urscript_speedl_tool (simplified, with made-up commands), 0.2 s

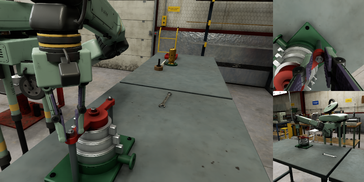R -120 196 287, 0 100 0, -89 0 -46, 21. Base. Camera 359, 2 38 92, 100 -4 0

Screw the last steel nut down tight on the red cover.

speedl(in_tool([0.003, 0.003, 0.000, 0.00, 0.01, -1.99]), a=5)
rq_move(210)
set_base([0.000, 0.000, 0.00])
